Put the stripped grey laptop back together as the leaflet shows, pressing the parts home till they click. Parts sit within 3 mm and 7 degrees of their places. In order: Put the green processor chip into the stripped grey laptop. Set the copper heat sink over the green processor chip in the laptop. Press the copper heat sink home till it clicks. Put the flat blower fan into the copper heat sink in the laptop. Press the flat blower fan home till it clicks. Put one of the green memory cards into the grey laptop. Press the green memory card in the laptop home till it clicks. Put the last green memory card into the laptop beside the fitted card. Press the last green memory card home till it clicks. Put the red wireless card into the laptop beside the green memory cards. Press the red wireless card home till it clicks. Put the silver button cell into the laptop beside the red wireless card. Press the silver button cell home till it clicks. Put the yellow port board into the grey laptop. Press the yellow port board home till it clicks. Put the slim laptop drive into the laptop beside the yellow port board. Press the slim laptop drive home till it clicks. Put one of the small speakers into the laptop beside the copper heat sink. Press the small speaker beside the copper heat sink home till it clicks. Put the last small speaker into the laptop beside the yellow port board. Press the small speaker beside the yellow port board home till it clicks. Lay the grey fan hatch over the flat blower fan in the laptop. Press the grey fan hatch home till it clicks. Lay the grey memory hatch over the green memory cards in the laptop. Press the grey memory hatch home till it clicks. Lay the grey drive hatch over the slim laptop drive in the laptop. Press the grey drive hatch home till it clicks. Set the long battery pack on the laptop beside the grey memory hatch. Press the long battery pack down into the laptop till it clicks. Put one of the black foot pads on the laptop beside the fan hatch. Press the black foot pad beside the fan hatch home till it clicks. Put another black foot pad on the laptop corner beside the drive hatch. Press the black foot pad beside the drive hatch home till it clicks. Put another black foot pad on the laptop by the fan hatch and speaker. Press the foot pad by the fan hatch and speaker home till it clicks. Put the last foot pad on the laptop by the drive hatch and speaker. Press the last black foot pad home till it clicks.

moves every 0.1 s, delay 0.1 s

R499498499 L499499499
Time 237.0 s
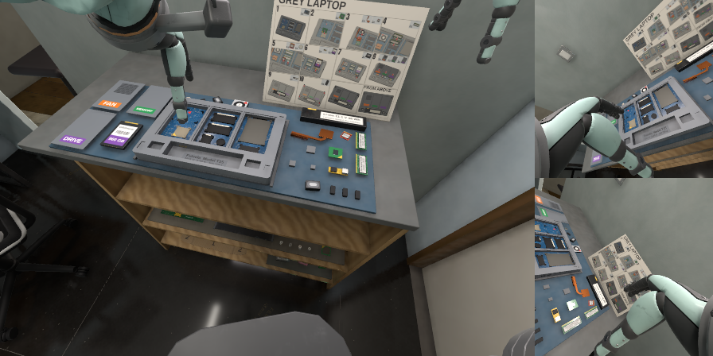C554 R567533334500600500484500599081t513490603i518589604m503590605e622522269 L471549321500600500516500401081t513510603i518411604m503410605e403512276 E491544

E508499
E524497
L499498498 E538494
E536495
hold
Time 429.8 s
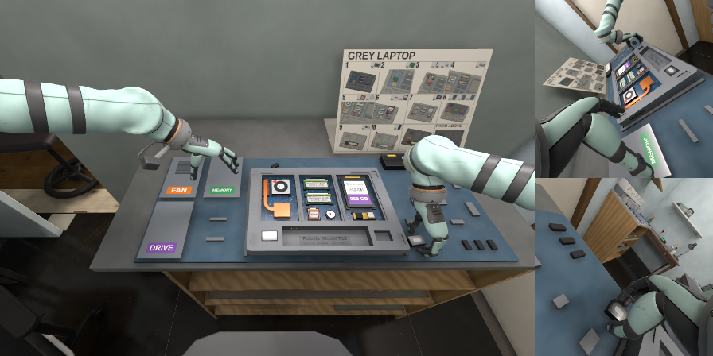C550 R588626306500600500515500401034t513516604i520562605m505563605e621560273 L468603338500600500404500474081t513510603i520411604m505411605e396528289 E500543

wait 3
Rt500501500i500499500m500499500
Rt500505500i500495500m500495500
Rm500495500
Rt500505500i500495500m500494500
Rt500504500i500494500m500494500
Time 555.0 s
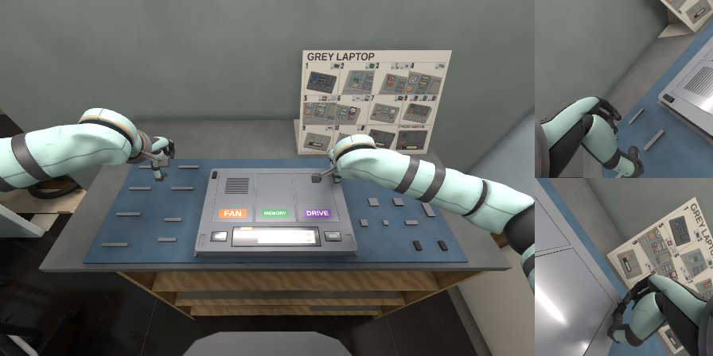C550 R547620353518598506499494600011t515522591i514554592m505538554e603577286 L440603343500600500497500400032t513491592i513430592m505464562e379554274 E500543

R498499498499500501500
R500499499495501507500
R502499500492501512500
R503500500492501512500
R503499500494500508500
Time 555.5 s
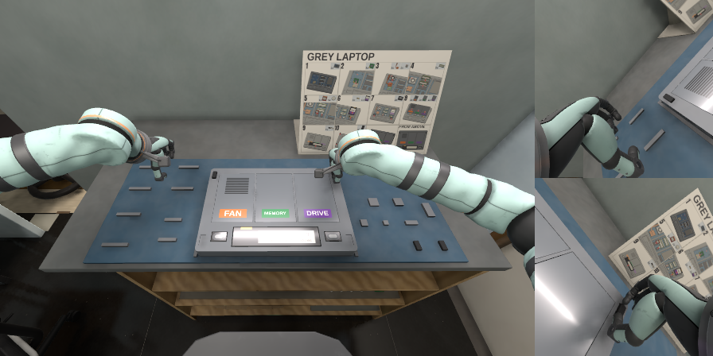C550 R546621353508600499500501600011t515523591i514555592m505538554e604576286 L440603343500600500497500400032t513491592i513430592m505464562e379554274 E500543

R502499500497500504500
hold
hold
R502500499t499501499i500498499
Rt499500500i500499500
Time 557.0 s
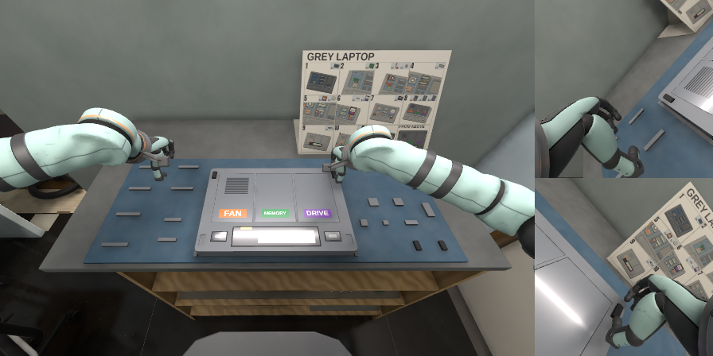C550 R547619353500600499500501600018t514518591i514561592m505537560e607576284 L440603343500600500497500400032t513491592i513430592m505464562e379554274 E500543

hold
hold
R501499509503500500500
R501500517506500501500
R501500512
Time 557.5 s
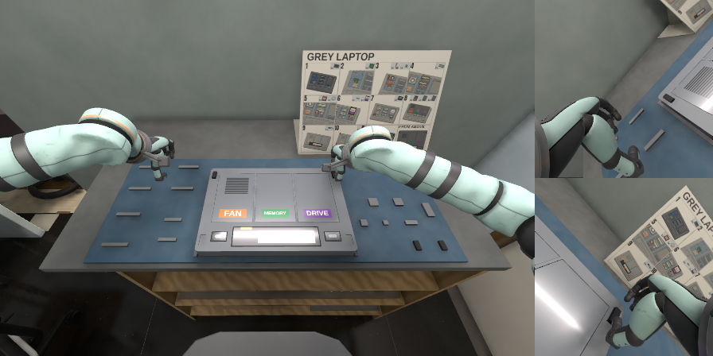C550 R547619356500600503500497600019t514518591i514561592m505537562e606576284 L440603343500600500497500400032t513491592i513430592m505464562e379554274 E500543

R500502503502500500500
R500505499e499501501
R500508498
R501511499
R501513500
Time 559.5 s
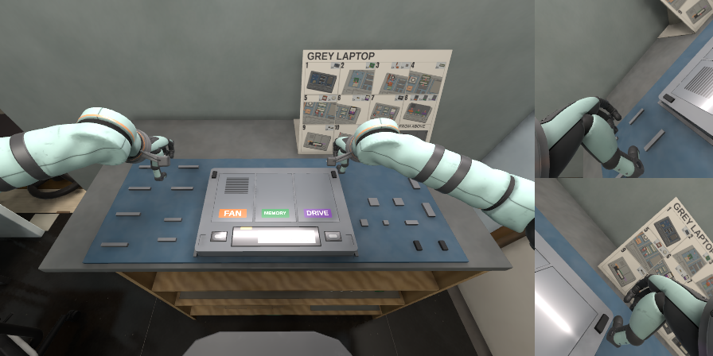C550 R548614356500600506495494600015t514520590i514558591m505537562e608573284 L440603342500600500497500400032t513491592i513430592m505464562e379554274 E500543

R518496477499481500500m500500501
R522498472499477500500i500499500
R525499468499474500500t500503499i500496499m500500499
R527501466499472500500t500501500i500499500m500501500
R527503465498471500500i500501500m500500501
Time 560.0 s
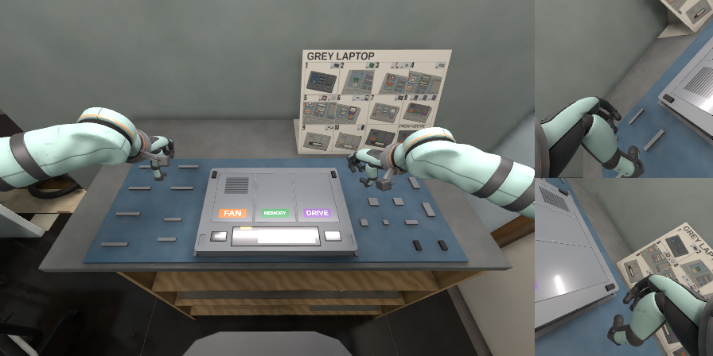C550 R559613342498600504455496589011t514522590i515555591m505537562e622566270 L439603343500600500497500400032t513491592i513430592m505464562e379554274 E500543

R527504465498471499500m500500501
R527505466499471499500
R527506466499471500500
R527506466499471500500
R526507466499470499500
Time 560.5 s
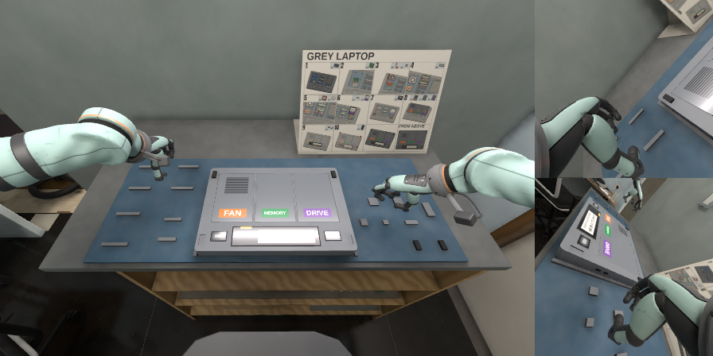C550 R574616323498600502415498552012t514522590i514557591m505537563e631555253 L439603343500600500497500400032t513491592i513430592m505464562e379554274 E500543

R524509467499472499500
R522510470499475499500
R519510474499479499500
R515510480499483500500
R510509487499489500500
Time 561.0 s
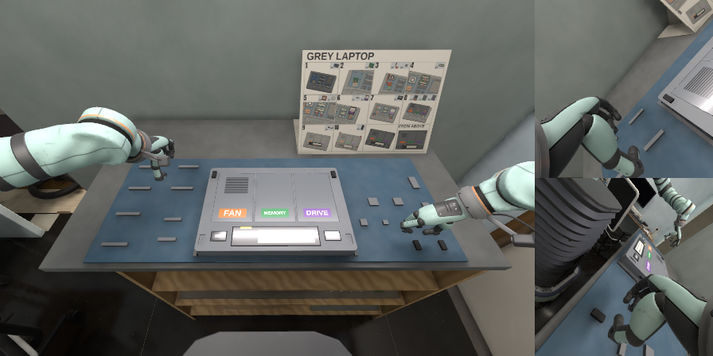C550 R586622308499600501400499508012t514522590i514557591m505537563e634553245 L439603343500600500497500400032t513491592i513430592m505464562e379554274 E500543

R505508492499494499500
R502505496
R500503498
hold
hold
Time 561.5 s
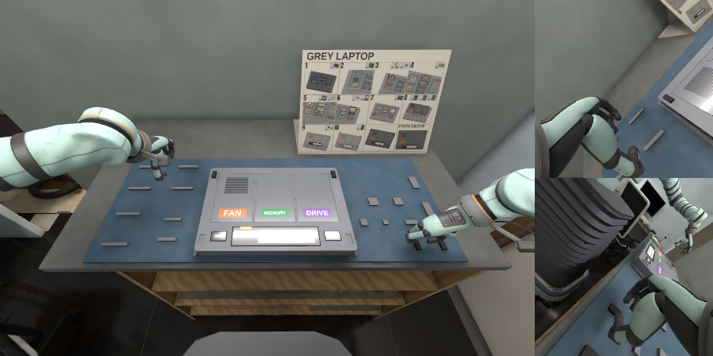C550 R589626305500600500400500499012t514522590i514557591m505537563e634555244 L439603343500600500497500400032t513491592i513430592m505464562e379554274 E500543

hold
hold
hold
R498498499
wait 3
R499501499
R499504499
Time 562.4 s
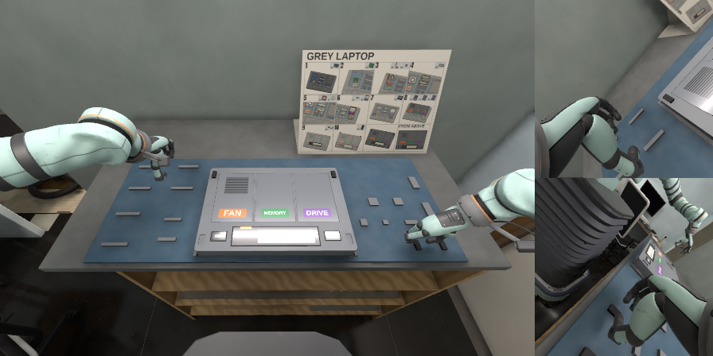C550 R588626305500600500400500500012t514522590i514557591m505537563e634555244 L439603343500600500497500400032t513491592i513430592m505464562e379554274 E500543

R499506498
R499506498
R500504499
R500502499
hold
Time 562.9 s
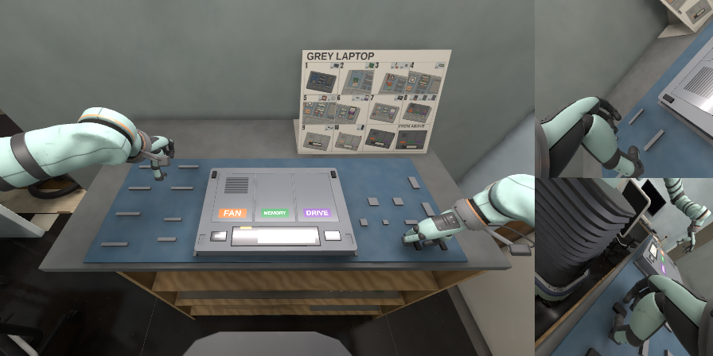C550 R588629305500600500400500500012t514522590i514557591m505537563e633557244 L439603343500600500497500400032t513491592i513430592m505464562e379554274 E500543

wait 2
Rt501505500i500496500
hold
Ri501496500
Ri500495500
Rt500501500i500496500
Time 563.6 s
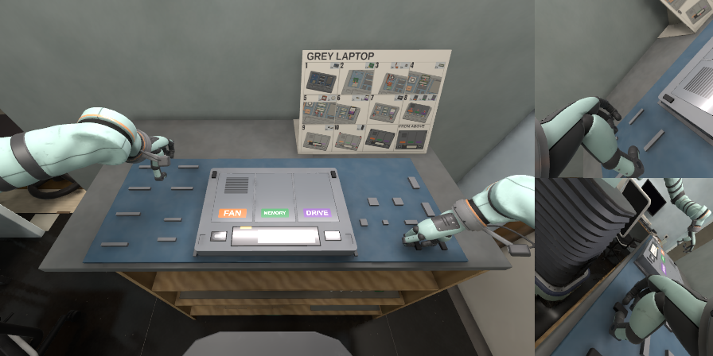C550 R588630305500600500400500500006t515526590i515553591m505537563e633558244 L439603343500600500497500400032t513491592i513430592m505464562e379554274 E500543

Rt500501500i500496500
Rt500502500i501495500
Rt500501500i500500501
Rt500500499i500499499m500500499
Rt500502498i500497498m500500497
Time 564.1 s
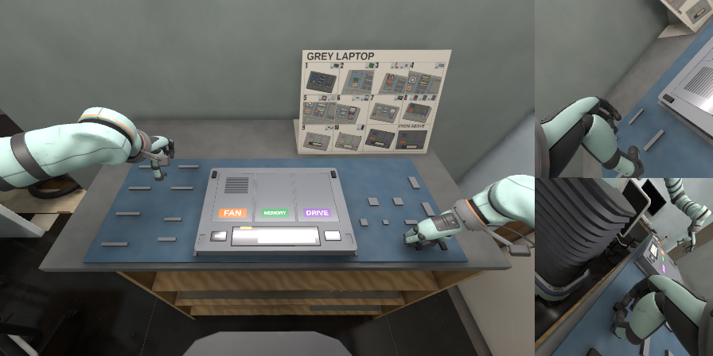C550 R588629305500600500400500500003t515527591i515549592m505537563e633558244 L439603343500600500497500400032t513491592i513430592m505464562e379554274 E500543

R500497499
R500494499t501504499i501496499m500500497
R496490499501500500500m500500497
R489484499i501496498
R477481499501500501500m500500497
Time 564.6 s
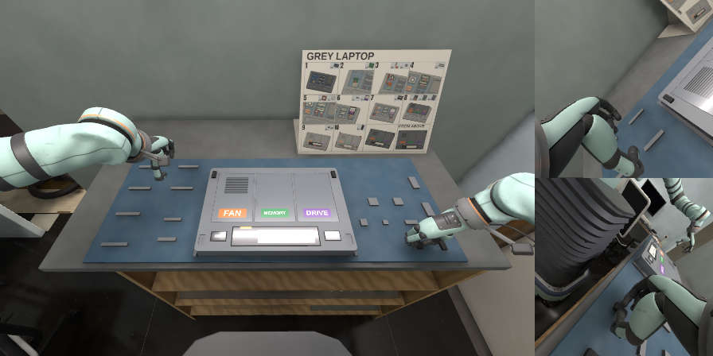C550 R587627305500600501400500500002t515528590i516548592m505537559e633556244 L439603343500600500497500400032t513491592i513430592m505464562e379554274 E500543

R464482499501500502500
R455484499501500502500
R451487499501500502500t500504498m500501498
R449489499501500503500
R448490499502500503500
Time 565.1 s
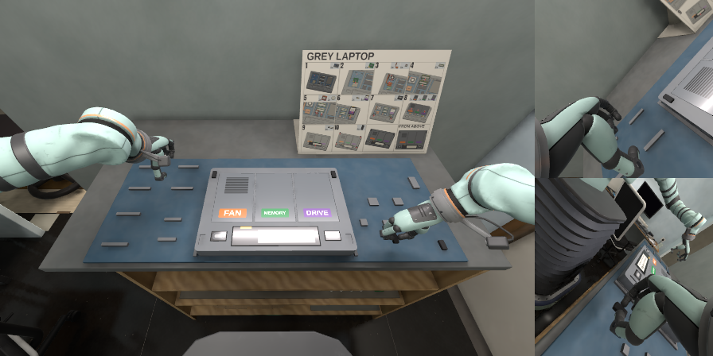C550 R567619305498600502400498500002t515528590i516548592m505537555e632557249 L439603343500600500497500400032t513491592i513430592m505464562e379554274 E500543

R448491499502500503500
R449493499502500503500
R449494499
R448494499501500502500
R448494499502500503500
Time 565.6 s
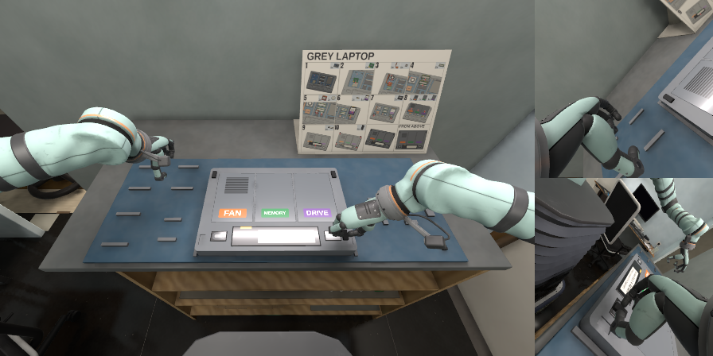C550 R539615305494600505400494499003t515528590i516548592m505538554e625568265 L439603343500600500497500400032t513491592i513430592m505464562e379554274 E500543

R449495498502500503500
R449495498502500503500
R449496499502500503500
R449497499
R449498499501501502500
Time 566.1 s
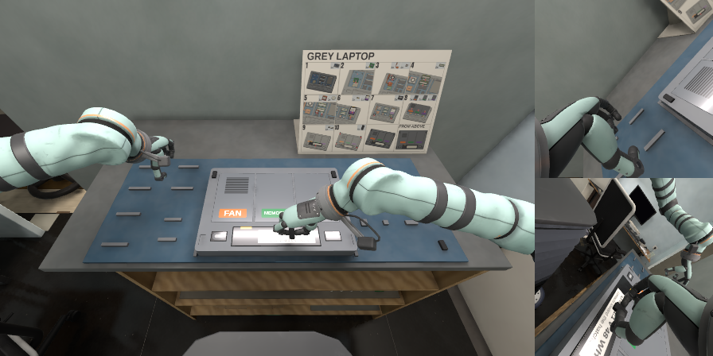C550 R510613304489599508401489499003t515528590i516548592m505538554e607578283 L440603343500600500497500400032t513491592i513430592m505464562e379554274 E500543

R449499499502501503500
R449500499502500503500
R450501499502500503500
R450503500502501503500e453514508
R455505500e457513503
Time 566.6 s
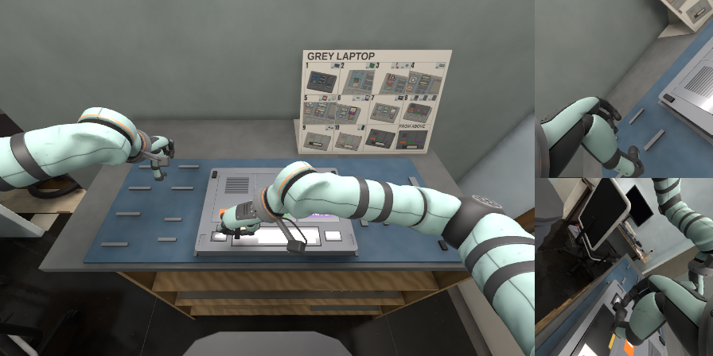C550 R481613304485598510401485499003t515528590i516548592m505538554e582585294 L440603343500600500497500400032t513491592i513430592m505464562e379554274 E500543

R464507499502500502500
R475507499
R488508500
R496507500
R500504500
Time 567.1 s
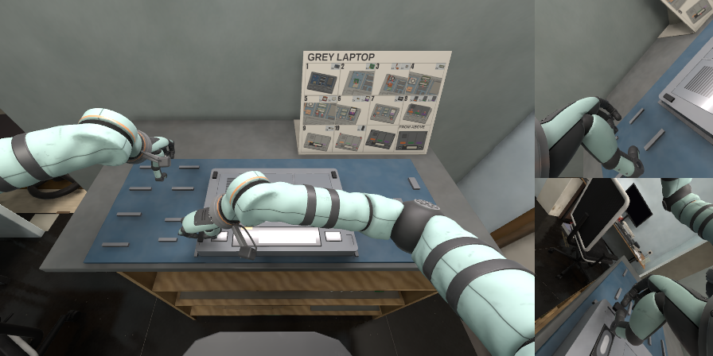C550 R463618304483598512401483499003t515528590i516548592m505538554e565590295 L440603343500600500497500400032t513491592i513430592m505464562e380555274 E500543

R501501499
R501500499
hold
hold
hold
hold
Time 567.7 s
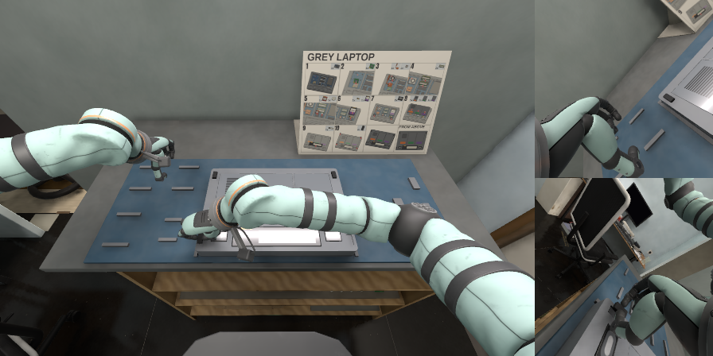C550 R462619305483598512401483499003t515528590i516548592m505538554e564591295 L440603343500600500497500400032t513491592i513430592m505464562e379554274 E500543

hold
R502498499
hold
R502499499
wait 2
R501500500500502500500
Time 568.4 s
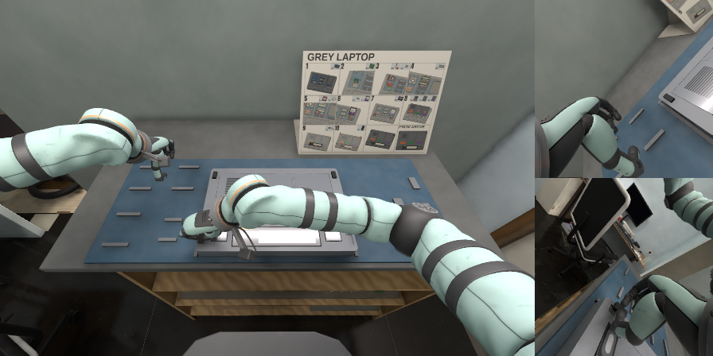C550 R463619305483598512401483499003t515528590i516548592m505538554e565591294 L440603343500600500497500400032t513491592i513430592m505464562e379554274 E500543

R501502501500503499500
R501502500
R501501499
R501500498
R502499498
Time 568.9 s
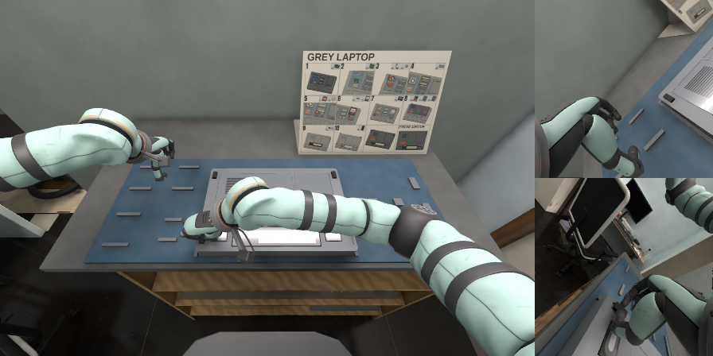C550 R463621305484598513401484502003t515528590i516548592m505538554e565591294 L440603343500600500497500400032t513491592i513430592m505464562e379554274 E500543

R502499497499500500500
R502499498498500499500
R501499499495499493500
R500499499492499488500
R499499500493500488500
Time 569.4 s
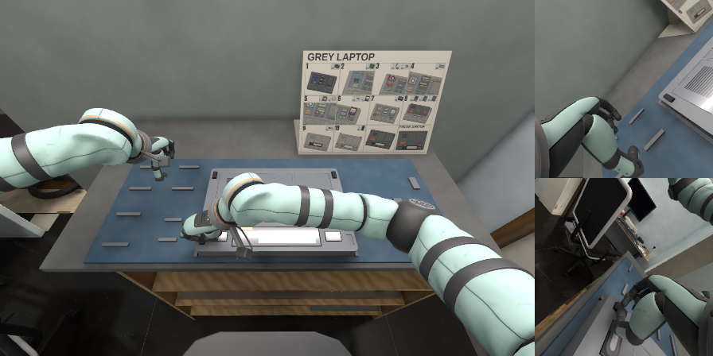C550 R463621305491599507400491502003t515528590i516549592m505538554e563589295 L440603343500600500497500400032t513491592i513430592m505464562e379554274 E500543

R500499500495500492500
R500498500498500496500
hold
R501498499500500500500
hold
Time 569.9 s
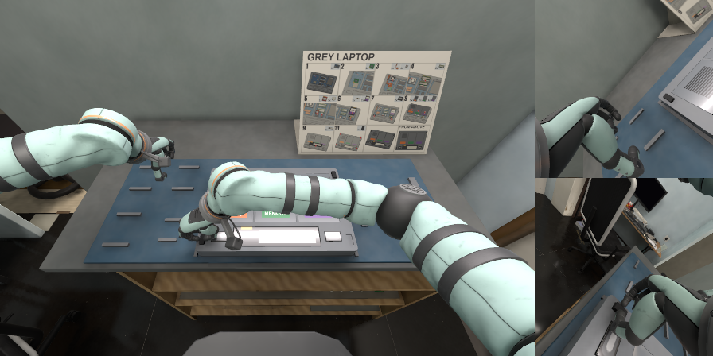C550 R463621305502600501400502502003t515528590i516548592m505538554e558583299 L440603343500600500497500400032t513491592i513430592m505464562e379554274 E500543

Rt501502499
R501499499t500501500i500499500
R501500499t500499500i500501500
Rt500499500i500502500
Rt500498500i500503500
Rt500497500i500503500
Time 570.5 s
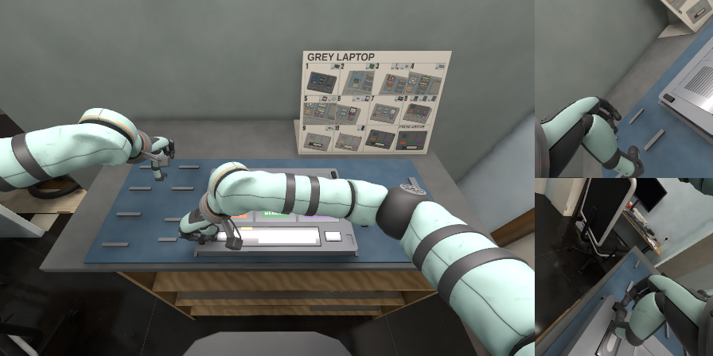C550 R463622305502600500400502502004t515527590i516549592m505538554e558583299 L440603343500600500497500400032t513491592i513430592m505464562e379554274 E500543

Rt500496500i500503500
R501496499t499498500i499504500m500499503
R501494499500500501500m500500505
R501493499500500502500m500500505
R501493499m500500505
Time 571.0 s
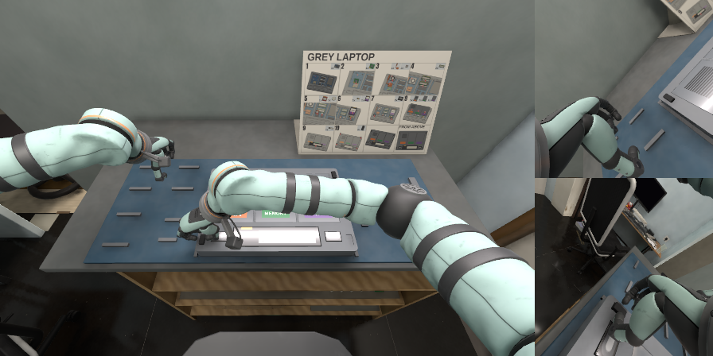C550 R463621305501600500400501502010t514524590i515554592m505537557e558583299 L440603343500600500497500400032t513491592i513430592m505464562e379554274 E500543

R501495499
R501497499
hold
Rm500500501
R500499499500500501500
R495499499500500504500
